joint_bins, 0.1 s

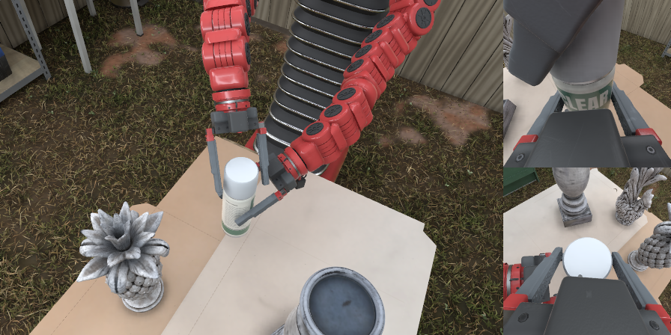R joints 13 26 -18 7 10 -22 -23, 822 93 966, 51 46 -72, 67 -74 0, 80. L joints 54 14 -30 7 12 -13 -61, 826 78 872, 78 -47 -40, -52 -86 0, 65. Torso joints 639. Camera 1201 259 1544, -57 -23 -79, -46 88 8

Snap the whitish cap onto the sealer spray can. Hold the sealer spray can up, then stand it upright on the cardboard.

138 122 120 136 114 121 124 255 130 130 127 125 129 131 131 175 128
